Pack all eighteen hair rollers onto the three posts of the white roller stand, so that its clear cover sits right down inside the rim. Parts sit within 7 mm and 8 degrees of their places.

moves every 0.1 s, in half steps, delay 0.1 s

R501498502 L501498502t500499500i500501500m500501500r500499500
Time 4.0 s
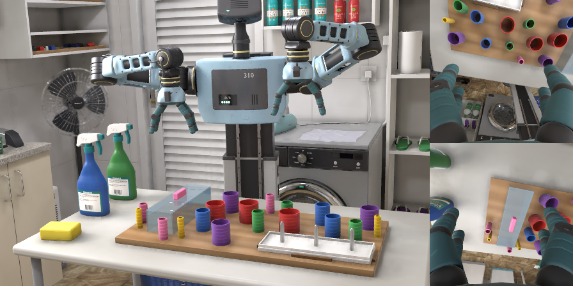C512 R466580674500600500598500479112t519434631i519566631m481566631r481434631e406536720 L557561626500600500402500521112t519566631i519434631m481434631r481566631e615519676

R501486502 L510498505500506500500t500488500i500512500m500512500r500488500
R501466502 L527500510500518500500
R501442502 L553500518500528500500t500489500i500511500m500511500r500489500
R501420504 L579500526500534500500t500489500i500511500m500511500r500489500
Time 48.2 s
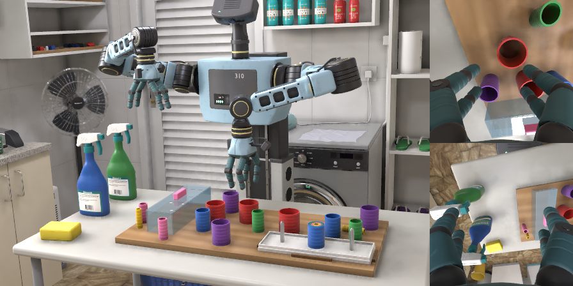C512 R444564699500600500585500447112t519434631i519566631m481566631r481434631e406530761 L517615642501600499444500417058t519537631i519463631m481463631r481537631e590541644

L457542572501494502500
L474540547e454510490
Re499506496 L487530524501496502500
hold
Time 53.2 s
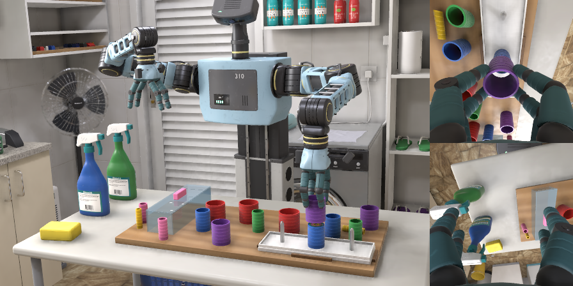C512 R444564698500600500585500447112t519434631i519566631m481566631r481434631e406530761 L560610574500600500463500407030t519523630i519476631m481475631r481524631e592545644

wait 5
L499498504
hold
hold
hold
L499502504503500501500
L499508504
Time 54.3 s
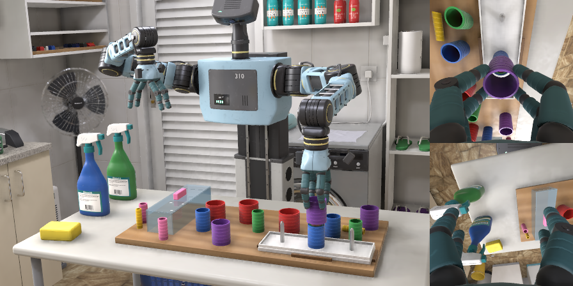C512 R444564699500600500585500447112t519434631i519566631m481566631r481434631e406530761 L560610574500600499463500407030t519523630i519476631m481475631r481524631e592545644

L499516504
L499524503501500502500
L499538503
L501550502
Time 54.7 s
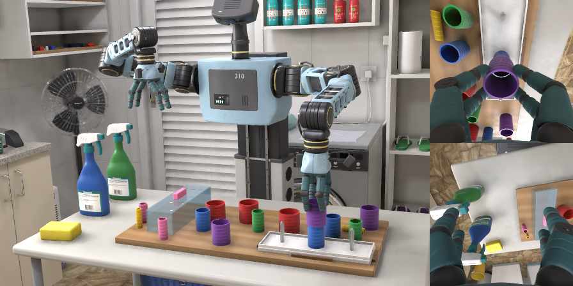C512 R444564698500600500585500447112t519434631i519566631m481566631r481434631e406530761 L560613574500600501463501407030t519523630i519476631m481475631r481524631e591546643

L501562502
L501564504
L501554502
L501540504
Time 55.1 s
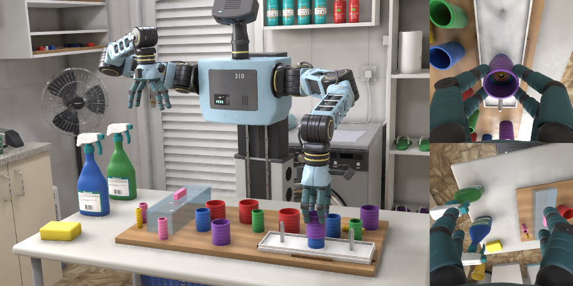C512 R444564699500600500585500447112t519434631i519566631m481566631r481434631e406530761 L560621574499600501463501407030t519523630i519476631m481475631r481524631e589550643

L499524504
hold
hold
Lt499491498i501516495m501516495r501484494
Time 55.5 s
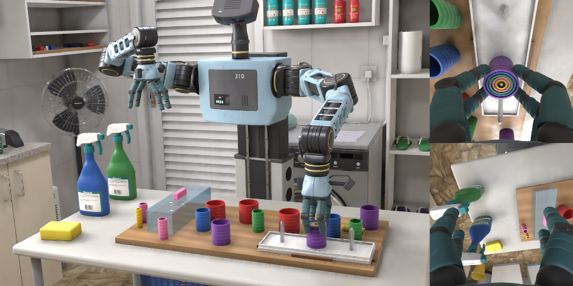C512 R444564698500600500585500447112t519434631i519566631m481566631r481434631e406530761 L560627574499600501463500407030t519523630i519476631m481475631r481524631e589552642

hold
hold
L501496502t500495499i500508498m500508498r500492498
L501494502t501500500i500499500m500501500r500500501
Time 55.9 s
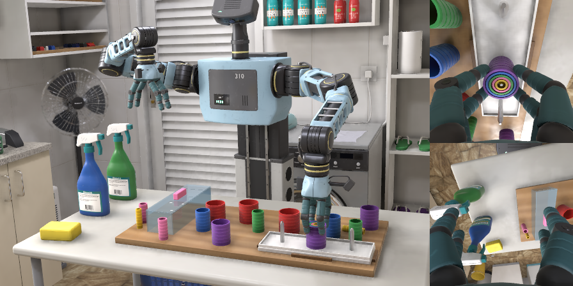C512 R444564698500600500585500447112t519434631i519566631m481566631r481434631e406530761 L560627574499600501463500407030t519523631i519476631m481475631r481524631e589552643

L501484502t500502500i500498500m500498500r500502500
Re499500498 L499472504t500504500i500496500m500496500r500504500e497484499
L499450504t500510500i500490500m500490500r500511500
L495434510t500518500i500482500m500482500r500519500
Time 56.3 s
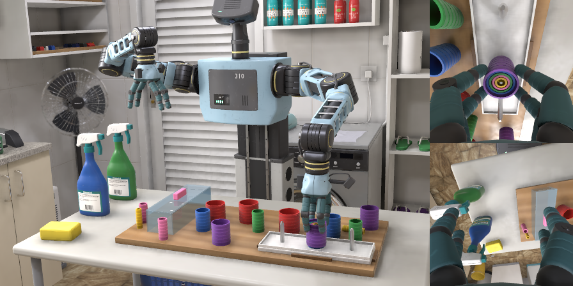C512 R444564698500600500585500447112t519434631i519566631m481566631r481434631e406530761 L560625574499600501463500407037t519526631i519473631m481472631r481527631e589552643

L474436541500496500500t500514500i500486500m500487500r500514500
L448448577500492500500
L425468608500488500500
L415480627502486499500i500499500
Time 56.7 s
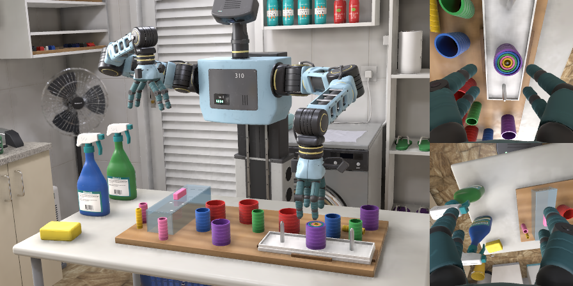C512 R444564698500600500585500447112t519434631i519566631m481566631r481434631e406530761 L556616580499600500465500406067t519541631i519459631m481459631r481542631e594546644

L410490632502484499500
L409496635502484499500e518486511
L407498636502484499500
L407500636502486499500
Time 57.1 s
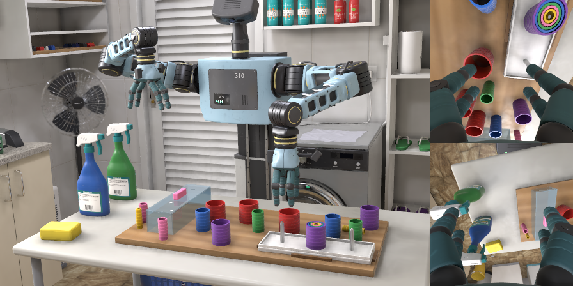C512 R444564699500600500585500447112t519434631i519566631m481566631r481434631e406530761 L543614599500600499473499404067t519542631i519458631m481458631r481542631e601544647

L407504636503486501500
L408510633503486501500
L417524622503486501500
L429538607503486501500
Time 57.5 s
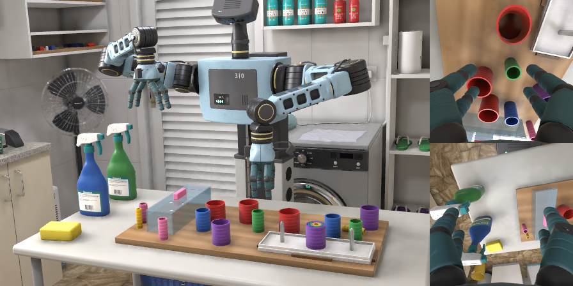C512 R444564699500600500585500447112t519434631i519566631m481566631r481434631e406530761 L529615619500600499480499402067t519542631i519458631m481458631r481542631e599542647

L448546577503486501500
L469544551503488501500e466506486
L486532526
hold
